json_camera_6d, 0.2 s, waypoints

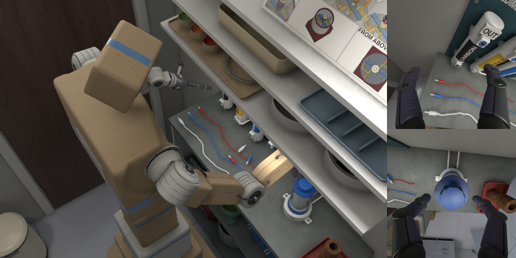R 408 201 1520, 9 58 81, 59 63 -51, 85, tips 0 -51 146, 0 51 146. L 16 -199 1860, 72 5 70, 66 28 -70, 126, tips 0 75 146, 0 -74 147. Base. Camera 1556, -4 -60 -80
{"right": {"position": [0.408, 0.201, 1.520], "rotation": [0.805, -0.521, 0.286, 0.588, 0.628, -0.510], "gripper": 0.085, "thumb": [0.000, -0.051, 0.146], "index": [0.000, 0.051, 0.146]}, "left": {"position": [0.016, -0.199, 1.860], "rotation": [0.227, -0.959, -0.168, 0.659, 0.278, -0.699], "gripper": 0.126, "thumb": [0.000, 0.075, 0.146], "index": [0.000, -0.074, 0.147]}, "base": [0.000, 0.000, 0.000]}

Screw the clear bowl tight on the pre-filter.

{"right": {"position": [0.405, 0.201, 1.518], "rotation": [0.858, -0.491, 0.149, 0.486, 0.684, -0.544], "gripper": 0.086, "thumb": [0.000, -0.051, 0.146], "index": [0.000, 0.051, 0.147]}, "left": {"position": [0.016, -0.199, 1.860], "rotation": [0.227, -0.959, -0.168, 0.659, 0.279, -0.699], "gripper": 0.126, "thumb": [0.000, 0.075, 0.146], "index": [0.000, -0.074, 0.147]}, "base": [0.000, 0.000, 0.000]}
